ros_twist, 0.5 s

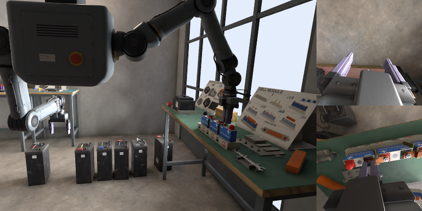R 122 -702 935, 0 0 -100, 99 14 0, 12. L 454 259 751, 0 0 -100, 0 -100 0, 94. Base. Camera -770 -295 1175, 98 -7 -19, -6 -100 3

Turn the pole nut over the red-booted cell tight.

right_twist: {linear: {x: -0.012, y: 0.004, z: 0.000}, angular: {x: -0.01, y: 0.00, z: -1.75}}
right_gripper: {position: 0.000}
left_twist: {linear: {x: 0.000, y: 0.000, z: 0.000}, angular: {x: 0.00, y: 0.00, z: 0.00}}
left_gripper: {position: 0.094}
cmd_vel: {linear: {x: 0.000, y: 0.000}, angular: {z: 0.000}}
